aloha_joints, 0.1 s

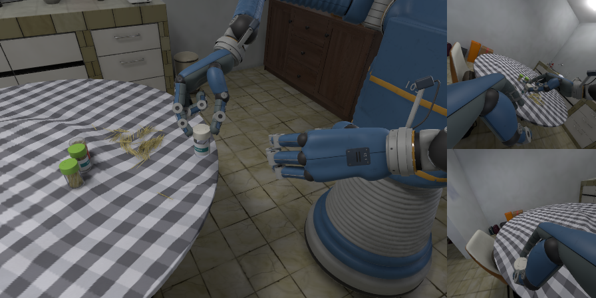R joints 106 39 70 96 -122 -36 113, 854 -82 216, 22 66 -72, 95 -31 1, 21, tips 28 44 198, 28 110 199, 11 72 101, -19 69 90. L joints 118 51 49 113 3 -2 -13, 673 70 218, -10 -87 -49, -99 10 2, 70, tips 27 -26 198, 37 -121 200, 7 -123 200, -22 -124 194. Torso joints 135. Camera 1079 508 625, -35 -71 -61, -90 44 0
[2.053, 0.897, 0.855, 1.967, 0.058, -0.035, -0.222, 0.45, 0.027, -0.026, 0.198, 0.037, -0.121, 0.200, 0.007, -0.123, 0.200, -0.022, -0.124, 0.194, 1.856, 0.689, 1.224, 1.683, -2.126, -0.625, 1.965, 0.14, 0.028, 0.044, 0.198, 0.028, 0.110, 0.199, 0.011, 0.072, 0.101, -0.019, 0.069, 0.090, 0.135]

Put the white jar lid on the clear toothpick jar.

[1.778, 0.974, 1.117, 1.978, 0.037, -0.020, -0.272, 0.46, 0.027, -0.027, 0.198, 0.037, -0.123, 0.200, 0.007, -0.122, 0.200, -0.022, -0.123, 0.194, 1.897, 0.740, 1.181, 1.695, -1.901, -0.507, 1.689, 0.04, 0.029, 0.066, 0.192, 0.031, 0.088, 0.194, 0.011, 0.072, 0.102, -0.019, 0.069, 0.090, 0.135]
